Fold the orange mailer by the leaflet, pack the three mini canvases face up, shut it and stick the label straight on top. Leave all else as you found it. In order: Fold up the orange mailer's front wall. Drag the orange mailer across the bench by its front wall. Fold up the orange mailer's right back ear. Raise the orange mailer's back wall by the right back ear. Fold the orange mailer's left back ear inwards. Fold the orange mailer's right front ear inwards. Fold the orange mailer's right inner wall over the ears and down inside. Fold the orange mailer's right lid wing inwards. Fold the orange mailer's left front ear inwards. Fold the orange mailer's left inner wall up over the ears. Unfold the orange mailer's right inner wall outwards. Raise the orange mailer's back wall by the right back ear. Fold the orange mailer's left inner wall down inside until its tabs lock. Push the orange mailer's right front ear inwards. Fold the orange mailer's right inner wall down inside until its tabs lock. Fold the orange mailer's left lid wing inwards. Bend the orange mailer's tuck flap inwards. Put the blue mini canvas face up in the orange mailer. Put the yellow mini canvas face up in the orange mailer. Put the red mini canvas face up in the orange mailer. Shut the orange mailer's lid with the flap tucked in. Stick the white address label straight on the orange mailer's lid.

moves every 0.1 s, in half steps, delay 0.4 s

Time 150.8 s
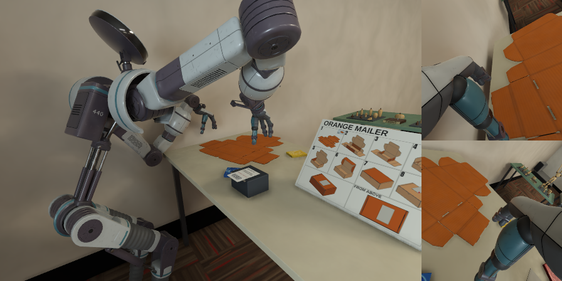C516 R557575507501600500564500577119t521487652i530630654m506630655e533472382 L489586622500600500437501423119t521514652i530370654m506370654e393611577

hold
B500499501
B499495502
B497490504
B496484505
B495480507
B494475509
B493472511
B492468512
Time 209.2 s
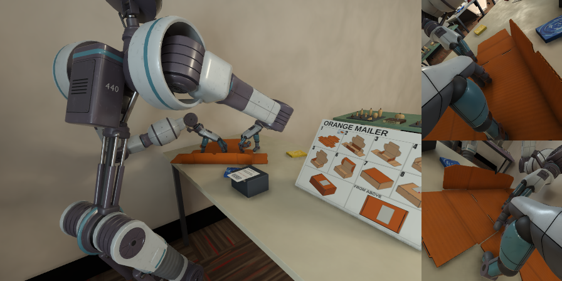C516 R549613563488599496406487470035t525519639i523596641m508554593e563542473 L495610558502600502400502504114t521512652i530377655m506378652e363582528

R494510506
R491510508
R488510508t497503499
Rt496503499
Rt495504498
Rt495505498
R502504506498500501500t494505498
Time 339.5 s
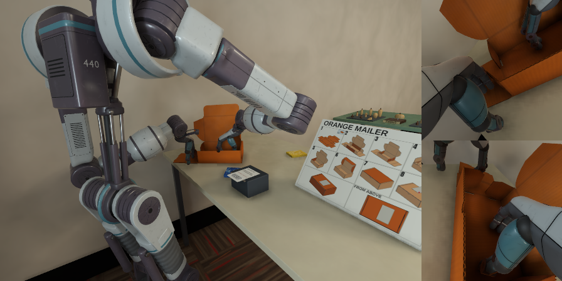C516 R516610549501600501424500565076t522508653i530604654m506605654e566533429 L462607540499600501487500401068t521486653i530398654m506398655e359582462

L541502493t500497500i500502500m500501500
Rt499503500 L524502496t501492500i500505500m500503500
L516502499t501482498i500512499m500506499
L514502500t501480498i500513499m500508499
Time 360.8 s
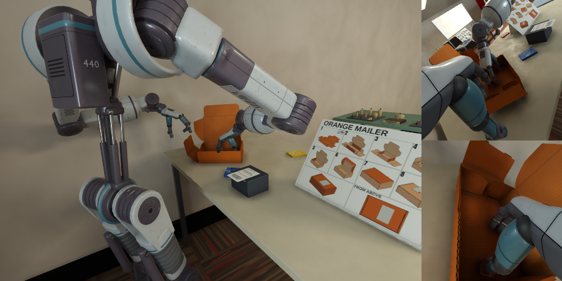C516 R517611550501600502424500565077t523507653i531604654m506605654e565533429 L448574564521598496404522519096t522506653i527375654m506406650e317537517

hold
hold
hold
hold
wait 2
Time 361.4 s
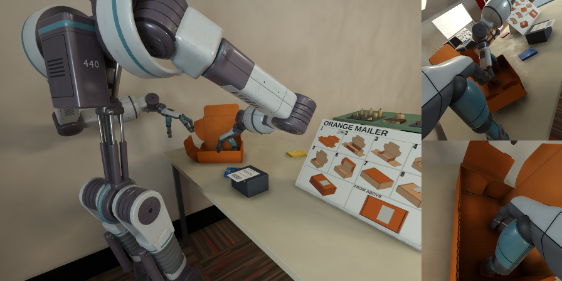C516 R517611550501600502424500565077t523507653i531604654m506605654e565533429 L448574564521598496404522519119t522513652i530370653m506370655e317537517

L496506505t500491502i500505501m500503500
L487506506t500488502i500508501m500506500
L477508508t500486502i500511501m500509500
L471510510t500487500i500510500m500510500
L469510511t500489500i500510500m500511500
L471510510t500490500i500510500m500511500
L472514509499500498500t500491500i500511500m500511500
L474520508t500495500i500511500m500511500
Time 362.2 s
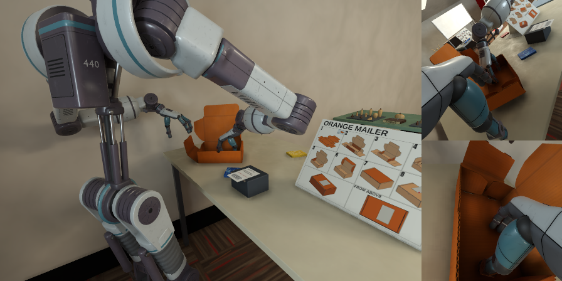C516 R517611550501600502424500565077t523507653i531604654m506605654e565533429 L445574564521598496404522519105t522502654i530379655m506375654e315535516

L481528508i500510500m500511500
L493532507t500498500i500504500m500505500
L503538505t500497500i500503500m500505500
L509538503m500504500
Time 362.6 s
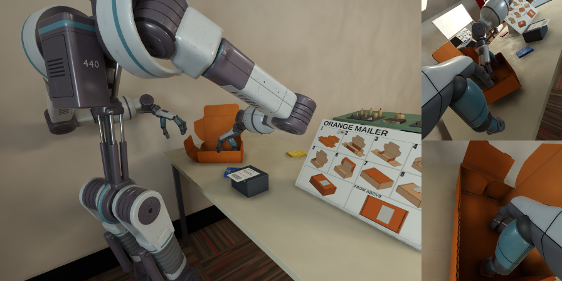C516 R517611550501600502424500565077t523507653i531604654m506605654e565533429 L438575565522597496404522519078t522489654i530392655m506389654e310533514

L512536504t500497500
L516534502i500503500m500501500
L520532501499500498500t500492499i500506499m500502499
L522530500t500499500i500500499m499500500
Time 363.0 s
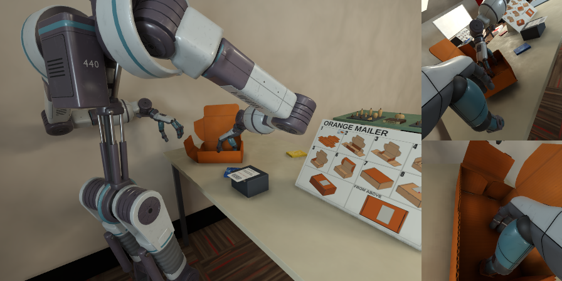C516 R517611550501600502424500565077t523507653i531604654m506605654e565533429 L435581565522597496405523519066t522486653i530401655m506398655e309534512

L523524502i500498500
L523518502
L520514501
L517510501t500498500i500502500m500502500
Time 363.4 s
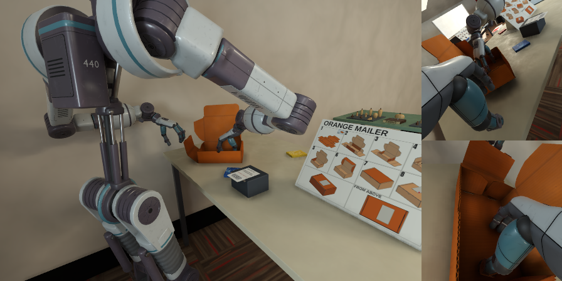C516 R517611550501600502424500565077t523507653i531604654m506605654e565533429 L438587565523597495405523519058t522482653i530404655m506402654e312538511

L528500499t500497500i500502500m500501500
L543488496t500492499i500505499m501502499
L552482495t500487498i500508499m501504499
L553482494t500501500i500500501m500501500
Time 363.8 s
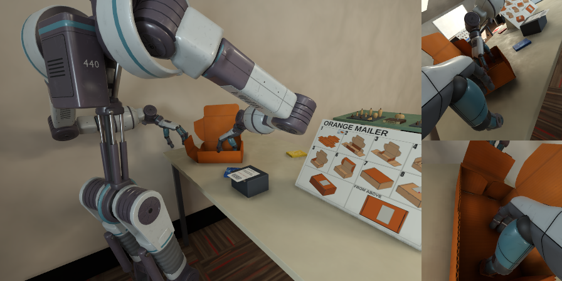C516 R517611550501600502424500565077t523507653i531604654m506605654e565533429 L442591564523597495405524519060t522482653i530402655m505402655e315541511

L564484492i500497501
L573486491
L568496491m500498501
L559506492
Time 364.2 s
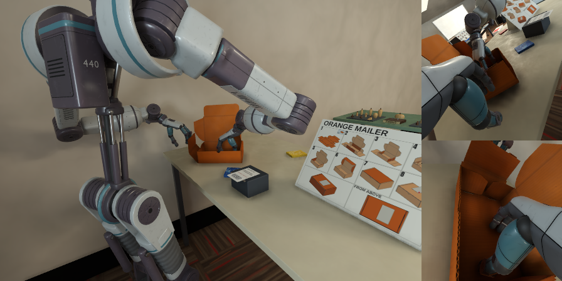C516 R517611550501600502424500565077t523507653i531604654m506605654e565533429 L449588563523597496405524519048t522474653i530408654m506405654e320543513

L553512494
L552514495t500498500i500502500m500502500
L557524496t500496500i500502500
L557534499t500492499i500504499m500503499
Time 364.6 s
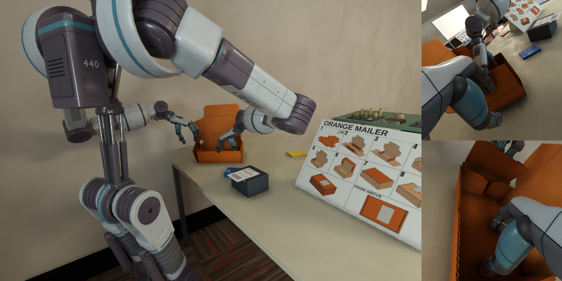C516 R517611550501600502424500565077t523507653i531604654m506605654e565533429 L462585560523597495405523519054t522479653i530405655m506405654e329546516

L540528503t500499500i500499500m500501500
L519514504i500498500
hold
hold
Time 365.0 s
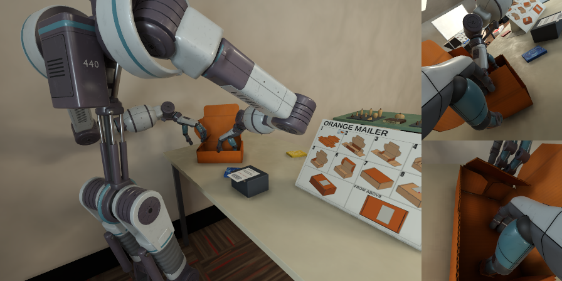C516 R517611550501600502424500565077t523507653i531604654m506605654e565533429 L473587558523597495405524519051t522478653i530407655m506406655e338550517

hold
L511520502501500509500m500498500
L520532501501500516500t500499500i500501500m500500501
L520536501501500516500t500498500m500500501
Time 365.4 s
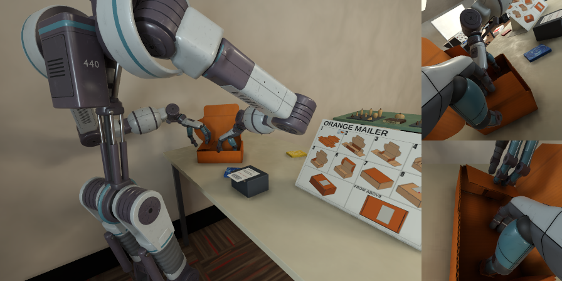C516 R517611550501600502424500565077t523507653i531604654m506605654e565533429 L478590558523597495405524519048t522476653i530407654m506408654e342553518

L514532503502500511500t500494499i500503500m500502500
L505532504502500506500t500488498i500507499m500504499
L503532505501500504500t500489498
L505534504500500507500t500497500i500501500m500501500
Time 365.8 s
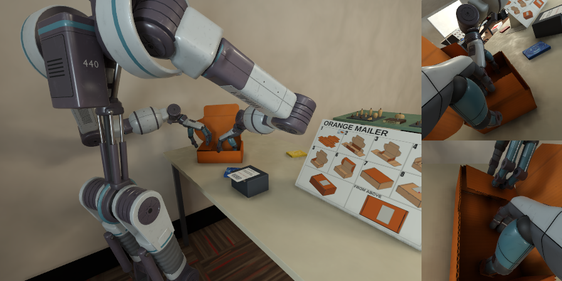C516 R516611550501600502424500565077t523507653i531604654m506605654e565533429 L479593557519598496404519519049t522476653i530407654m506408654e345553519

L509538503500500512500t500499500i500500501m500501500
L509542503502500513500t500501501i500498501
L508542505502500511500
L505538504501500509500t501500500i500499500m500499501
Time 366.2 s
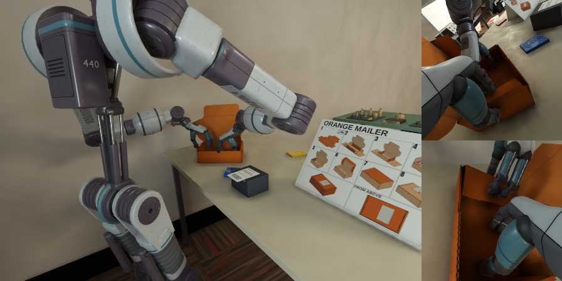C516 R516611550501600502424500565077t523507653i531604654m506605654e565533429 L480598557513599497403514519037t522469652i530413654m506411654e347553519

L503534505501500509500t501496500i500501500
L503522505t501490498i500505499m500502500
L501512504501500504500t501489498i500506499m500504499
L498508504t501488497i500508498m500506498
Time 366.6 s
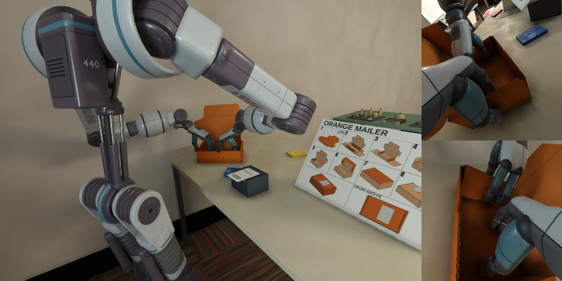C516 R516611550501600502424500565077t523507653i531604654m506605654e565533429 L480605557506600499402506520040t521472653i530411655m506411654e351554520

L499508506t501488498i500509498
L497506507500500500500i500509498m500505499
L496506505501500502500t501489498i500510498m500505499
L496506505t501488498i499511498m500506499
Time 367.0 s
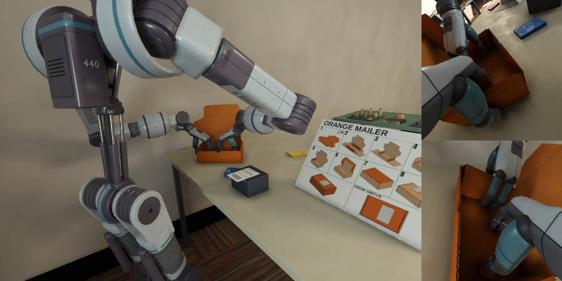C516 R516611550501600502424500565077t523507653i531604654m506605654e565533429 L480609557501600499402501520037t522469653i530412654m506412654e353555520

L494506506t501488497i499512497m500507498
L493504507498500501500
L493504507t501487497i500514497m501509498
L493502507t501487497i500515497
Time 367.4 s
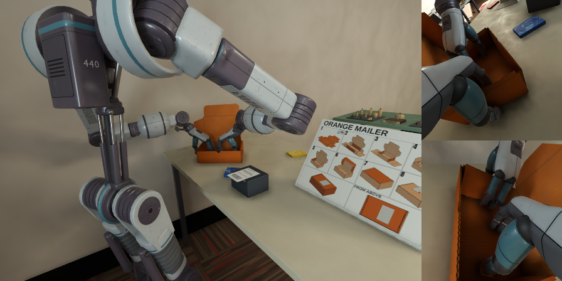C516 R517611550501600502424500565077t523507653i531604654m506606654e565533429 L479609558501600500402501520033t522466652i530412654m506412654e352554520

L490500507t501487496m501510497
L490500507t501486496i500517496
L488500508i500518495m500512496
Lt501486496i500519495
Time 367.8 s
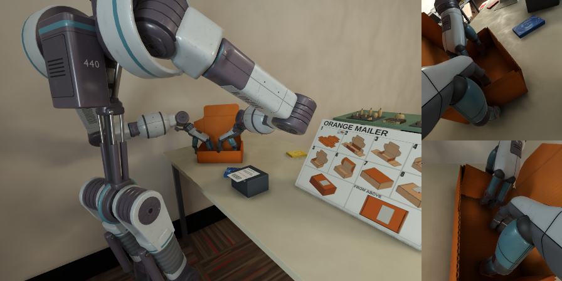C516 R517611550501600502424500565077t523507653i531604654m506606654e565533429 L479609558500600500402500520032t522464652i530412654m505411655e352554520

L490500507t501485496
L490498507t501484495i499520495
Lm501513496
L490500507t502481493i500519495m501512496
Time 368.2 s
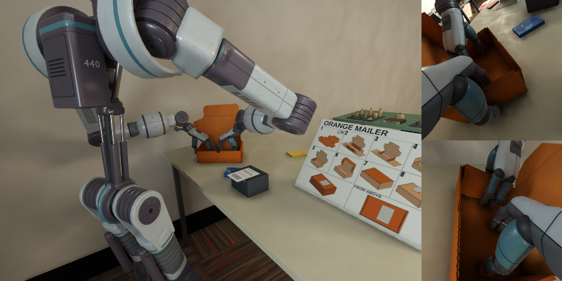C516 R517611550501600502424500565077t523508653i531605654m506606654e565533429 L478609558501600500402501520031t522462652i530411655m506411655e351554520

Lt502480493i500519495
Lt503478492i500521494m500513496
Lt503479493
Lt503480493i499516495m500509498
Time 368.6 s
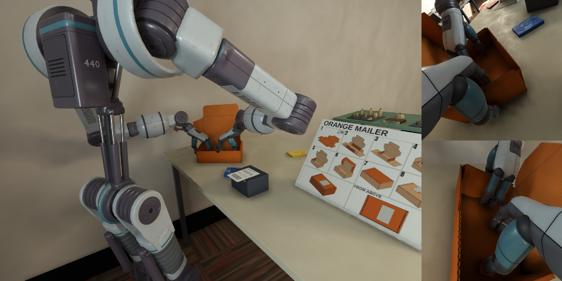C516 R516611550501600502424500565076t523510653i532606654m506606654e565533429 L477609558500600500402500520030t522462652i530411655m505411655e351554520

L502496503t503479492i499516495
Lt503478492i500517495m500509498
Lm500509498
Lt503477491i500516495
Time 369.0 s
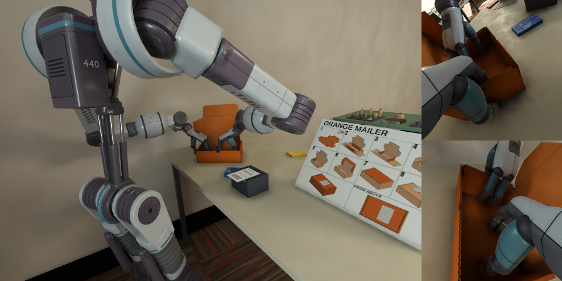C516 R516610550501600502424500565076t523510653i532606654m506605654e565533429 L476610558500600500402500519016t522456650i530419653m506419653e350554520

Lt503476491i499517495m501509497
Lm501509497
Lt504475490i500517495m501509497
L502498503
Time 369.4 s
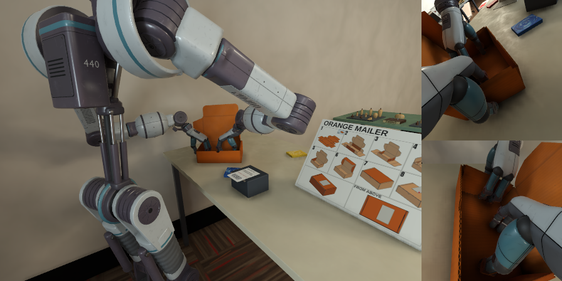C516 R516610550501600502424500565076t523510653i532606654m506605654e565533429 L476610558500600500402500520012t522454651i530422653m506422654e350554520

L499498503t504474489i500517494m500509496
hold
Li499517494m500509497
hold
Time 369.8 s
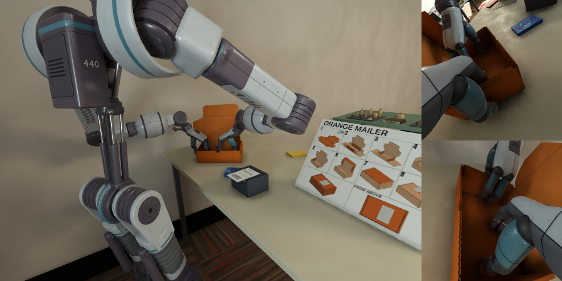C516 R516610550501600502424500565076t523510653i531606654m506605654e565533429 L476610559500600500402500520009t521453651i530424654m506424654e350553520

hold
Lt504475490i499517494m500509497
hold
hold
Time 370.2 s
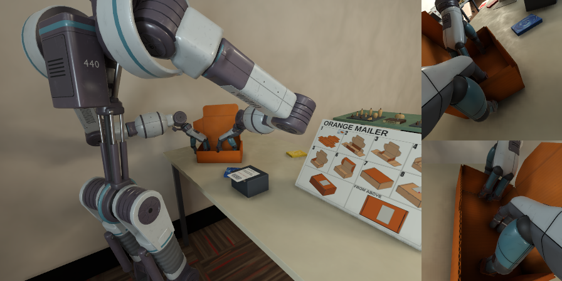C516 R516610550501600502424500565076t523510653i531606654m506605654e565533429 L475610559500600500402500520006t522451650i530426654m506425654e349553520

hold
R507542496 L502504503
hold
hold
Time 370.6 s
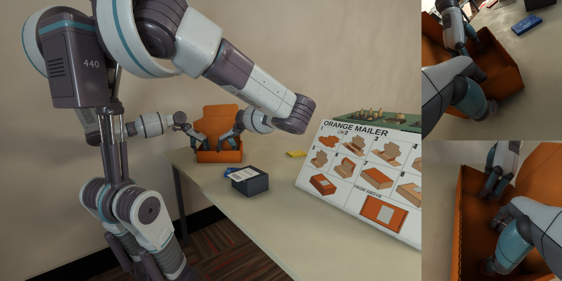C516 R516610550501600502424500565076t523510653i531606654m506605654e565533429 L475609559500600500402500520004t522451651i530427654m506426654e349553520

L504502502t504475489i500517493m501509496
hold
Lt502487495i500509497m500505498
L504502502t499500500i499500500m499500500
Lt500501500i499499500m500499500
Lm500499500
Lt500500499i500499500m500499500
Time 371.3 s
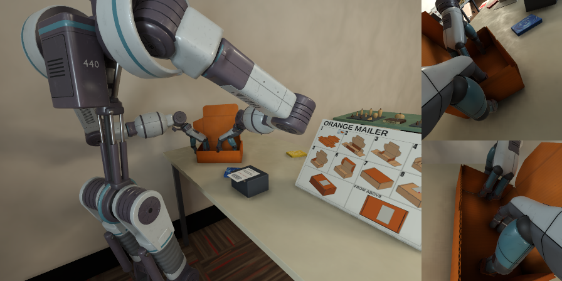C516 R516611550501600502424500565076t523510653i531606654m506605654e565533429 L475610559500600500402500520004t522451651i531427654m506426654e349553520

Lm500499500
Lt500504500i500496500m500495500
Lt501512501i500491499m500491499
Lt501515502i500489499m500490499
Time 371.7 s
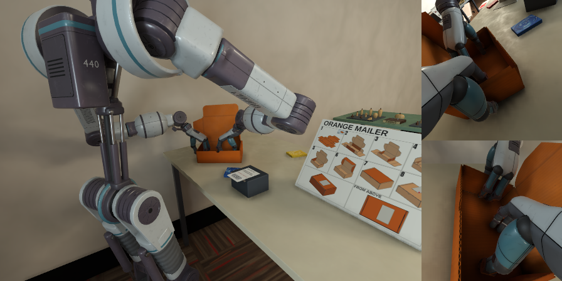C516 R516611550501600502424500565076t523510653i531606654m506605654e565533429 L475609559500600500402500520009t521453651i530424655m506424655e349553520

Lt500510501i500491499m501493499
Lt500504501
Li500500501
Li500503501m500501500
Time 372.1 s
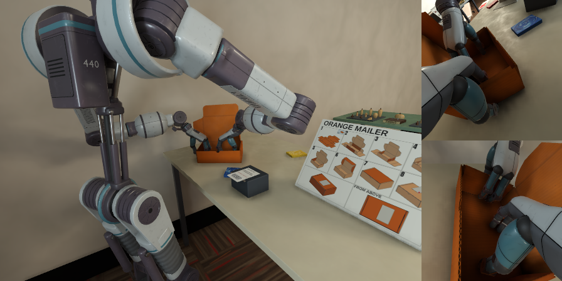C516 R516611550501600502424500565076t523510653i531606654m506605654e565533429 L475609559500600500402500520023t521461652i530418654m505417654e349553520

Li500505500m500502500
Li500504500m500503500
Li500504500
Lm500503500
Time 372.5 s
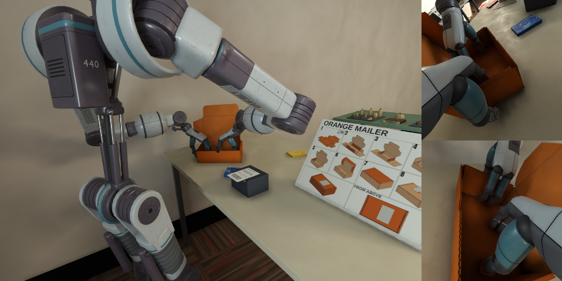C516 R516611550501600502424500565076t523510653i531606654m506605654e565533429 L475609559500600500402500520036t522468653i530411654m506412654e349553520

Li500503500m500503501
L503490505i500503500
L503472505m499502500
L502456503
